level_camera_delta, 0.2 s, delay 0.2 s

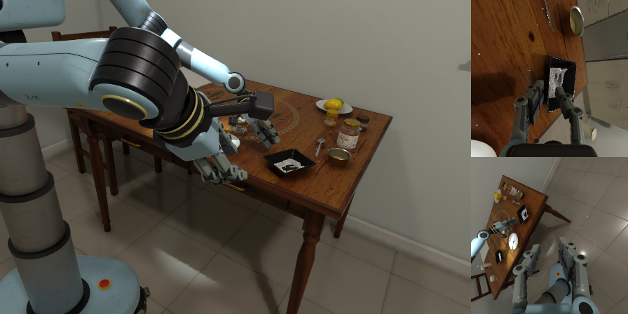R 12 262 431, 43 72 54, 11 56 -82, 34. L 164 496 965, 61 72 -33, 41 -64 -64, 23. Camera 559, 4 50 86, 100 -7 0

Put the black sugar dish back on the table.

L475434514500501500500
